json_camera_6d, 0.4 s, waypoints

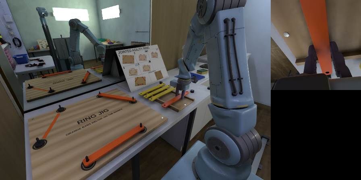R 273 40 742, 3 90 44, -64 -32 69, 25. Base. Camera 399, -3 -90 -44
{"arm": {"position": [0.273, 0.040, 0.742], "rotation": [-0.765, 0.305, -0.568, -0.643, -0.321, 0.695], "gripper": 0.025}, "base": [0.000, 0.000, 0.000]}

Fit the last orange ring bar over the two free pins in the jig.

{"arm": {"position": [0.272, 0.020, 0.731], "rotation": [-0.765, 0.305, -0.567, -0.643, -0.322, 0.695], "gripper": 0.000}, "base": [0.000, 0.000, 0.000]}
